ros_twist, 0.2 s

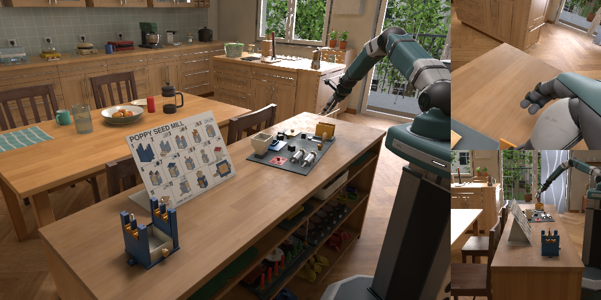R -132 -707 957, 37 -29 -88, -81 -57 -15, 63, tips 15 9 125, 24 86 126, 6 88 125. Base. Camera 1014 595 1474, -36 -84 -42, -92 39 1

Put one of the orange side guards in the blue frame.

twist: {linear: {x: -0.002, y: 0.004, z: -0.046}, angular: {x: 0.00, y: 0.00, z: 0.00}}
gripper: {position: 0.042}
thumb: {thumb_x: 0.000, thumb_y: 0.034, thumb_z: -0.001}
index: {index_x: 0.000, index_y: -0.030, index_z: 0.000}
middle: {middle_x: 0.000, middle_y: -0.037, middle_z: 0.000}
cmd_vel: {linear: {x: 0.000, y: 0.000}, angular: {z: 0.00}}
